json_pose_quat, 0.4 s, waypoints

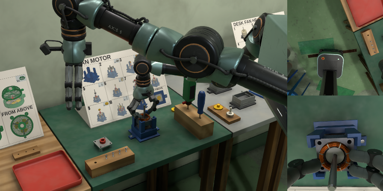R 435 -480 94, -4 -1 -100, 87 50 -4, 36, tips 0 -27 130, 12 26 131, -12 26 131. L 628 -10 473, 3 -2 -100, 2 -100 2, 126, tips 0 75 145, 12 -74 147, -12 -74 147. Base. Camera 480 893 964, -3 -87 -49, -100 2 1
{"right": {"position": [0.435, -0.480, 0.094], "rotation": [0.014, -0.500, -0.866, 0.015], "gripper": 0.036, "thumb": [0.000, -0.027, 0.130], "index": [0.012, 0.026, 0.131], "middle": [-0.012, 0.026, 0.131]}, "left": {"position": [0.628, -0.010, 0.473], "rotation": [0.010, 1.000, 0.010, 0.014], "gripper": 0.126, "thumb": [0.000, 0.075, 0.145], "index": [0.012, -0.074, 0.147], "middle": [-0.012, -0.074, 0.147]}, "base": [0.000, 0.000, 0.000]}

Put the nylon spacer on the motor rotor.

{"right": {"position": [0.435, -0.481, 0.165]}, "left": {"position": [0.628, -0.009, 0.473]}, "base": [0.000, -0.001, 0.001]}
